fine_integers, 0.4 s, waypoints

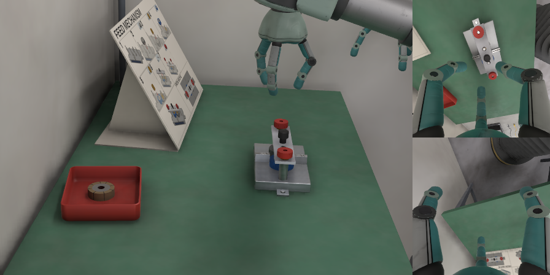R 500 -145 174, 0 0 -100, 0 100 0, 142, tips 0 -82 147, 71 41 147, -71 41 147. L 462 270 191, 0 -1 -100, -52 -85 1, 60, tips 0 38 146, 32 -19 146, -33 -19 147. Base. Camera -421 1199 605, 70 -59 -39, -63 -77 3
50027,-14502,17399,0,-31403,11,14210,0,-8181,14668,7068,4080,14675,-7069,4079,14675,46189,26993,19079,30164,-8504,9,5980,0,3796,14646,3249,-1910,14627,-3299,-1896,14661,0,0,0

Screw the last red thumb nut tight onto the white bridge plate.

50115,-14515,17341,1,-31407,8,14210,0,-8180,14669,7068,4080,14675,-7068,4079,14675,45390,28237,19927,30186,-8506,-100,5997,0,3751,14642,3264,-1913,14621,-3237,-1864,14651,4,8,-3
